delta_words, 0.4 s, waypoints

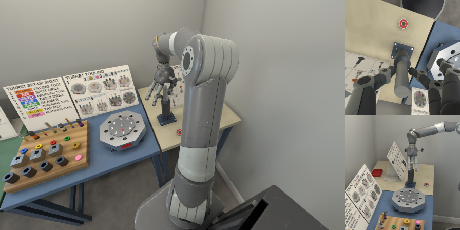R -44 509 658, 0 100 0, -81 0 -59, 31, tips 0 -29 176, 30 95 176, 0 25 178, -30 107 171. Base. Head -37 46. Camera 1584, 0 72 69, 100 0 0

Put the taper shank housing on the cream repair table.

R right 0 cw 48 open 2t500500500i500527484m500502500r500514489
